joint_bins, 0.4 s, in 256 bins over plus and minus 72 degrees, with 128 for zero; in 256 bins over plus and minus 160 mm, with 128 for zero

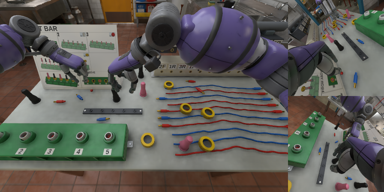R joints 112 28 -75 110 82 -66 7, 450 65 965, 0 1 -100, 27 96 1, 32, tips 15 24 124, 24 71 125, 7 71 125, -10 40 66. L joints 111 52 -78 65 119 -84 -80, 560 282 904, 0 0 -100, 1 100 0, 11, tips 15 -28 124, 15 -65 125, 6 -44 74, -10 -40 66. Torso joints 370. Base. Head 0 50. Camera 183 -2 1244, 64 0 -77, 0 -100 0

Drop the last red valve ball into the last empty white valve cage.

128 128 128 128 128 128 127 85 128 128 128 128 128 128 128 128 128 128 128 128 128 127 128 127 128 128 128 31 128 128 128 128 128 128 128 128 128 128 128 128 128 134 122 128 128 128
